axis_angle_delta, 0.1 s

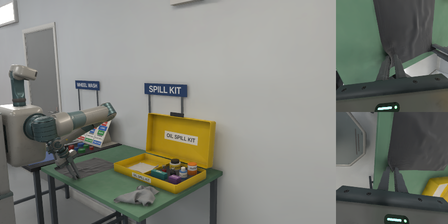R 347 -5 20, 38 -8 -92, 93 3 38, 15. L 373 263 21, 0 -53 -85, 0 -85 53, 15. Base. Camera -503 -1559 697, 73 66 -16, 67 -74 -1

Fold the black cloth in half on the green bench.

right position: 0.0 0.0 0.1; rotation: 0.06 1.00 -0.01 0.3
left position: 0.0 0.1 0.1; rotation: 0.37 -0.65 0.66 0.1
base: 0.0 0.0 0.0
